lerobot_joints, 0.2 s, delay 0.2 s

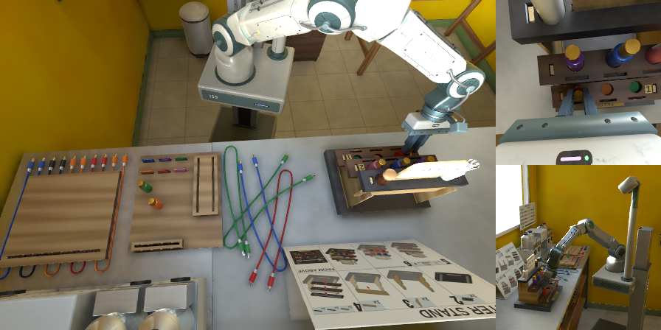R joints -57 50 29 70 -46 61 81, 318 626 132, 33 10 -94, 27 -96 0, 17. Torso joints 501. Base. Camera 740 193 740, -39 -8 -92, -21 98 1
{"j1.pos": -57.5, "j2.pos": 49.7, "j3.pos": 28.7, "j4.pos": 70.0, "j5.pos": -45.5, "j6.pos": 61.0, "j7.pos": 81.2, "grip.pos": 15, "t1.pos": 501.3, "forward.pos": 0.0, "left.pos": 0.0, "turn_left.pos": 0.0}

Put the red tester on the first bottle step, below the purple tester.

{"j1.pos": -57.6, "j2.pos": 50.0, "j3.pos": 28.5, "j4.pos": 70.1, "j5.pos": -45.7, "j6.pos": 60.6, "j7.pos": 81.4, "grip.pos": 0, "t1.pos": 501.2, "forward.pos": 0.0, "left.pos": 0.0, "turn_left.pos": 0.0}
